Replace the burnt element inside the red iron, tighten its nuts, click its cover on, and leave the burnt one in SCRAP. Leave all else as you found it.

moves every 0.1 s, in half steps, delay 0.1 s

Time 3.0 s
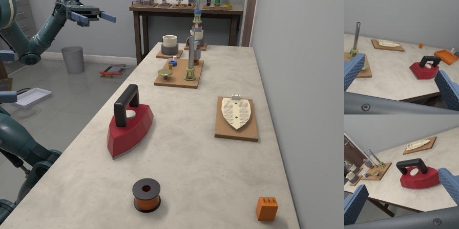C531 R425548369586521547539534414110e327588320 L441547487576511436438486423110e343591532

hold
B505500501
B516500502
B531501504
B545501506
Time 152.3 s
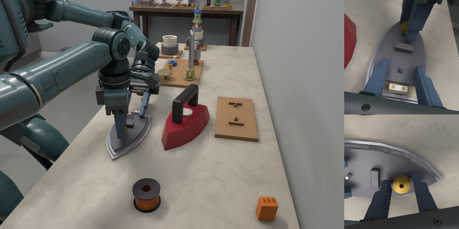C531 R470592382500600501524501403033e428546319 L475594402485556419402500518039e452556515

R502500501498388499500
R503500500498388499500
R500500500501388498500
R500500500501388498500
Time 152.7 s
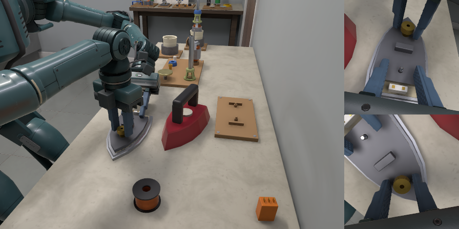C531 R470592382500600500588500452033e429544319 L475594402485556419402500518039e452556515

R500500500500388500500
R502500501500388500500
R501502498501388498500
R501502498500388497500
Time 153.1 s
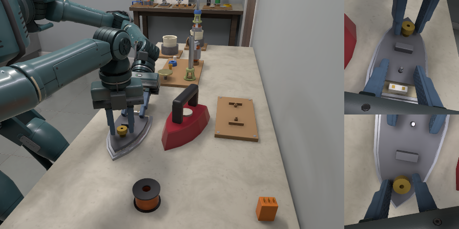C531 R470592382499600500595500532033e429542319 L475594402485556419402500518039e452556515

R500500500498388499500
R502500501500388500500
R502500501500388500500
R500500500501388498500
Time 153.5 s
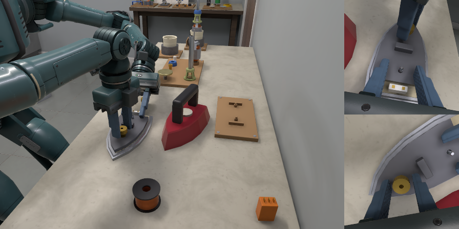C531 R470592382500600500540500592033e429540319 L475594402485556419402500518039e452556515

R500500500500388497500
R501500498498388499500
R500500500498388499500
R500500500500396500500
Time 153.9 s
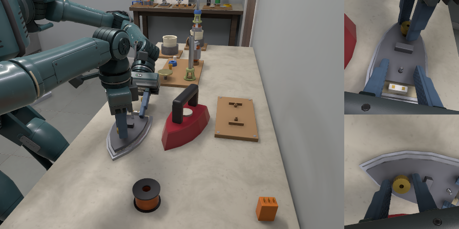C531 R470592382500600499459501591033e429539319 L475594402485556419402500518039e452556515

R501502498500434500500
hold
hold
R500500500500500500500
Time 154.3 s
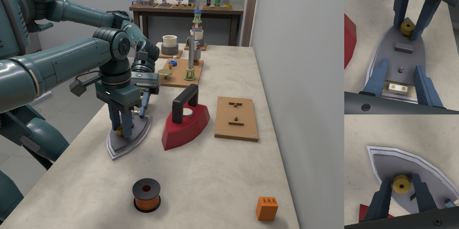C531 R470592382500600499427501569033e429538319 L475594402485556419402500518039e452556515

hold
R500500500500500500466
hold
hold
hold
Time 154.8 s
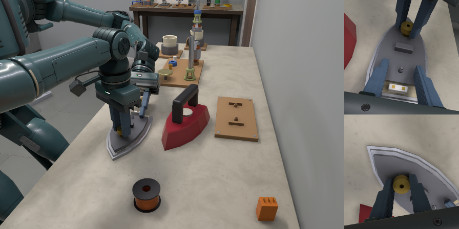C531 R470592382500600499427501569024e429538319 L475594402485556419402500518039e452556515

R502500501500504500500
R502502501500516500500
R502502501500536500500
R500502500502566501500
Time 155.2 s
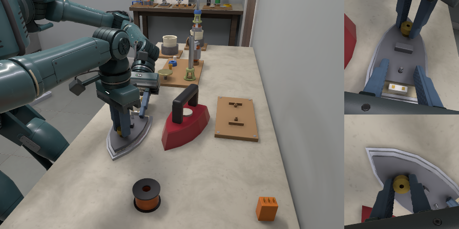C531 R470592382500600499433501574024e429538319 L475594402485557419402500518039e452556515

R500502500502592501500
R500502500500604503500e500500500
R500502500500608503500
R500502500502608501500
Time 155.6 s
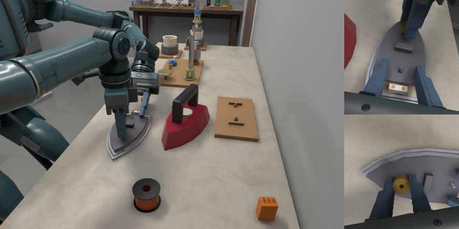C531 R470592382500600499494501600024e429539319 L475594402485557419402500518039e452556515

R500502500502608501500
R500502500502608501500
R500502500502608501500
R500502500502608501500
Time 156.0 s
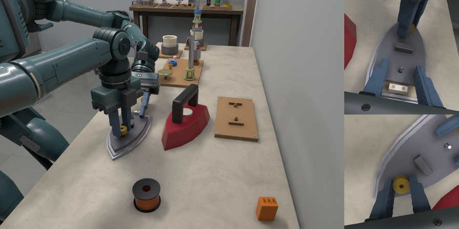C531 R470592382500600499568500574024e429540319 L475594402485556419402500518039e452556515

R500502500502608501500
R500502500502608501500
R500502500502608501500
R500502500500608503500
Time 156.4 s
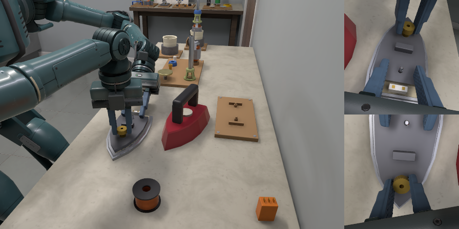C531 R470592382500600500600500503024e429542319 L475594402485556419402500518039e452556515

R500502500500608503500
R500502500500608503500
R500502500500608503500
R500502500500610503500
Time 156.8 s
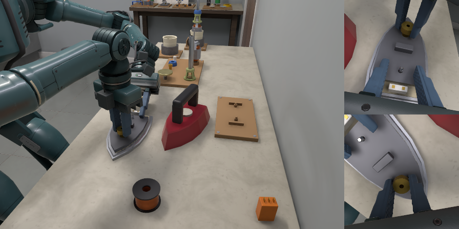C531 R470592382500600500573500431023e428544319 L475594402485556419402500518039e452556515

R500502500500610503500
R500502500499610502500
R500502500500610500500
R500502500502610501500
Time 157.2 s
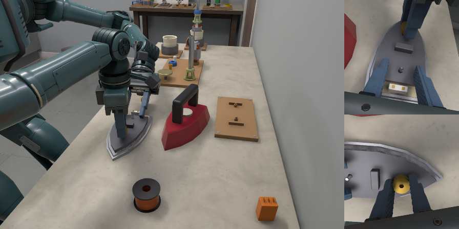C531 R470592382500600500501500400023e428546319 L475594402485556419402500518039e452556515

R500502500502610501500
R500502500500610503500
R501502498500612503500e500506503
R501502498499612502500
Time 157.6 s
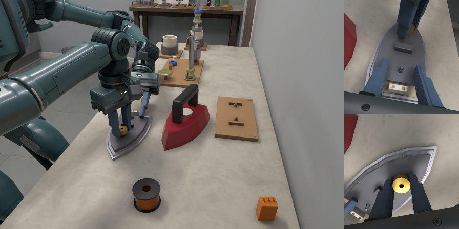C531 R470592382500600500430500429025e428548320 L475594402485556419402500518039e452556515

R501502498500610500500
R500502500500610500500
R500502500502602501500
R500500500502564501500
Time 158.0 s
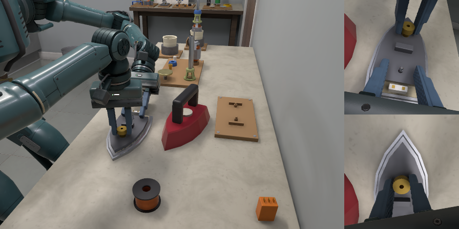C531 R470592382501600500400501501024e428550321 L475594402485556419402500518039e452556515

R501500498500526500500
hold
R500500500
R500500500500502500514 L500508503
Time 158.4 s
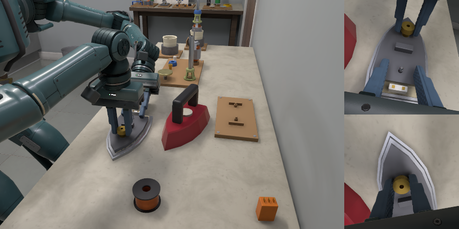C531 R470592382501600500402501520024e427551321 L475594402485556419402500518039e452556515

L500494510
L502480517503500500500
L503472515506498499500
R500500500 L503478515510496503503
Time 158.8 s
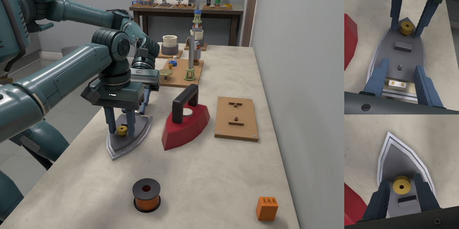C531 R470592382500600500402500521038e427552321 L475591404485558420402499517039e451555516

L502486517518492506500
R500498500 L504492521524488508500
R500486500 L506498525528486509500
R500474500500492500500 L507502528531484512500e514458495
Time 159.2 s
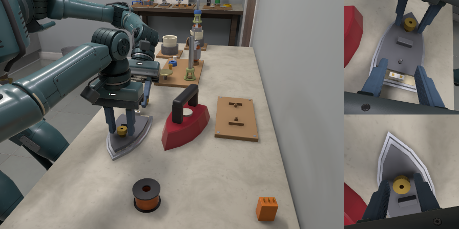C531 R470592382500600500402501521038e427551321 L476588408488568428401493510042e453548517

R500478500500454500500 L505502529533484510500
R500492500500414500500 L505504529532482507500
R500500500500394500500 L505506529532480507500
R500500500501390498500 L505506529532480507500
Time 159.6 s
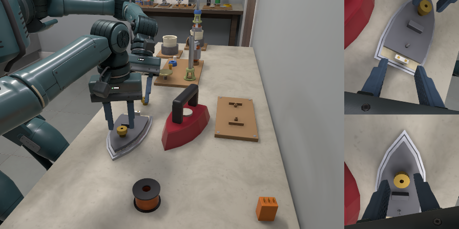C531 R470588382500600500402500478038e428549321 L477589415490582444401485495042e455540516

R502500501500390497500 L507504530531480506500
R500500500500390497500 L507506530532480504500
R499500502500390500500 L507506530530480503500
R500500500500390500500 L507506530530478503500
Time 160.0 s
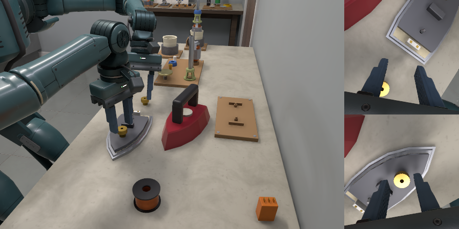C531 R470588382500600500449500414038e428546320 L478590421493593464404484476042e458535512

R500500500501390498500 L506506532532478502500
R500500500501390498500 L504504531531478499500
R500500500500390497500 L505504529530478497500
R500500500501396498475 L507502528527480498500
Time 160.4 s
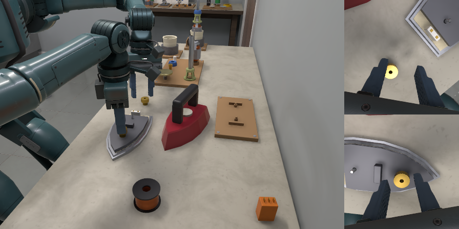C531 R470588382500600501527501404038e429544319 L479591428497599485410491458042e460530508

R500498497505430496500 L505502524521484499500
R501494496511468496500 L504500518515480497500
R500492493518482496500 L501502508508448499500e502486494
R500492490523482493500 L500500503503410500500
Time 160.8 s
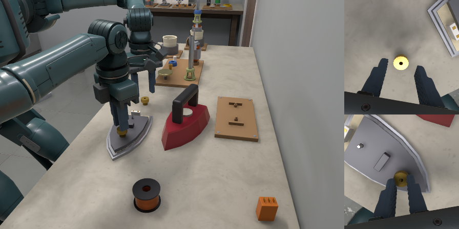C531 R470588382501600506566504425013e427543317 L480592432500600499418499442042e461528505

R499490489527480491500 L500500500500392500500
R497490488527480491500 L498500499497390500500
R498492486527480491500 L500500500497390500500
R498492486527480488500 L500500500500388500500
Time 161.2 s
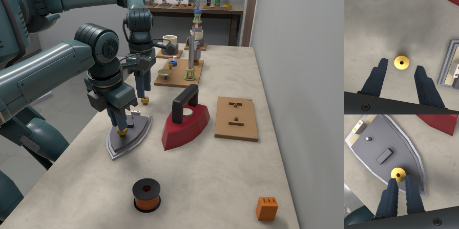C531 R469586379505596526577513438013e419546309 L480591432500600499483499402042e461527505

R498492486528480486500 L500500500500388500500e500494500
R498494486527480485500 L500500500498388499500
R498494486527480485500 L500500500498388499500
R497494485527480485500 L500502500497396500500
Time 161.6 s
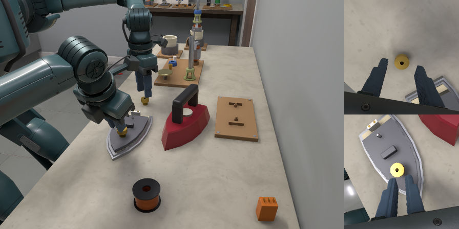C531 R469584376508588546587516453013e410549302 L480591432501600499561499421042e461526505

R497496485525480484500 L500500500499434502500
R497496485526482482500 L500500500
R499496484526484479500
R498498483526484479500
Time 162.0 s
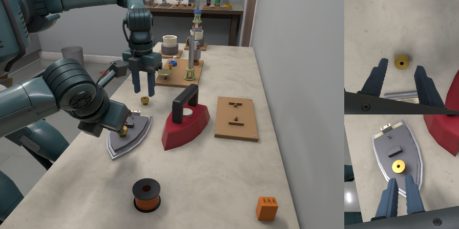C531 R468583373511576564594513469013e401553298 L480592432500600499587500450042e461527505

R498500483523486480500 L500500500500500500500
R498502486522488481500
R499502489518490483500
R499502492514492488500
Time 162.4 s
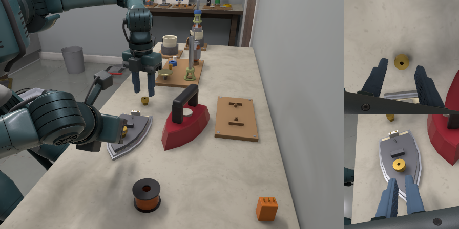C531 R468583370514562577598503480013e393556296 L480592432500600499587500450042e461527505

R498500496508494493500
hold
R500500500
hold
L500502500
L501514498501500498500
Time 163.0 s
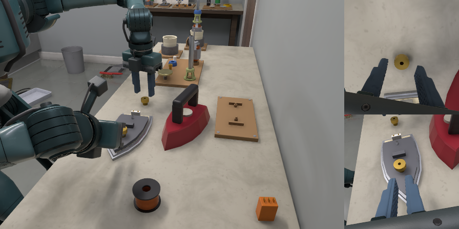C531 R468583369514557581599500484013e391558296 L480592432500600499587500450042e461527505

L500526497
L500532497
L500530500500498500500
L500518500
